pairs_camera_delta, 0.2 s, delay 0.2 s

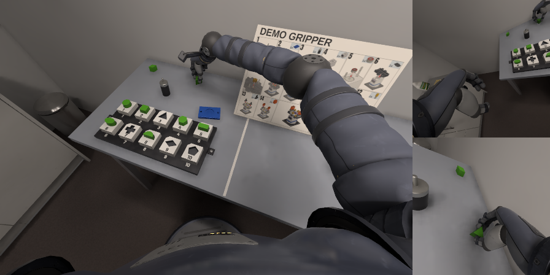R -37 -269 746, 0 55 84, -43 -76 49, 16, tips 15 31 125, 24 63 125, 6 62 125, -10 40 66, -21 39 60. L -499 -15 243, 0 54 84, 15 83 -54, 37, tips 15 -21 124, 24 -73 126, 6 -73 126, -10 -41 66, -21 -39 60. Base. Camera 503, 0 -55 -84

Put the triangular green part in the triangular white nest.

R: position x=-6 y=+2 z=-18 rotation rx=-0.1 ry=+1.3 rz=+2.0 grip=-16 thumb thumb_x=+2 thumb_y=+15 thumb_z=-5 index index_x=-1 index_y=-7 index_z=-2 middle middle_x=-1 middle_y=-8 middle_z=-3 ring ring_x=+0 ring_y=+0 ring_z=-5 little little_x=+1 little_y=+1 little_z=-4 | L: position x=+0 y=+0 z=+0 grip=+1 thumb thumb_x=+0 thumb_y=+1 thumb_z=+0 ring ring_x=+0 ring_y=+0 ring_z=+0 little little_x=+0 little_y=+0 little_z=+0 | base forward=+0 left=+0 turn_left=+0.0
